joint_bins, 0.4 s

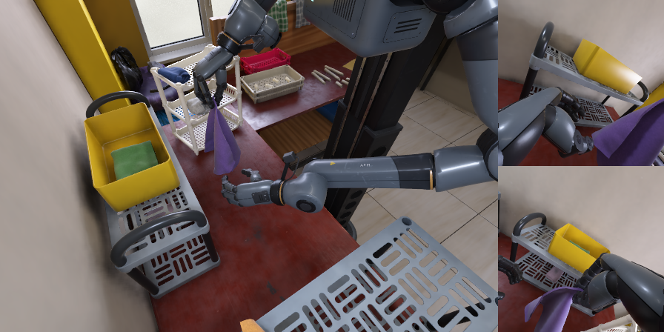R joints 18 43 -61 138 -2 -86 72, 418 -42 362, 8 9 -99, 99 9 8, 0, tips 17 36 125, 24 53 126, 6 53 125, -13 48 121. L joints -17 45 -42 108 24 4 78, 409 109 206, 13 -91 -40, -98 -18 9, 39, tips 17 -19 124, 26 -74 125, 6 -74 125, -15 -74 122. Torso joints 871. Base. Camera 500 534 743, -19 -63 -75, -94 33 -3

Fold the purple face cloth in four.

128 128 128 128 128 128 128 0 128 128 128 128 128 128 128 128 128 128 128 128 128 143 126 128 135 143 134 105 128 128 128 128 128 128 128 128 128 128 128 128 128 128 128 128
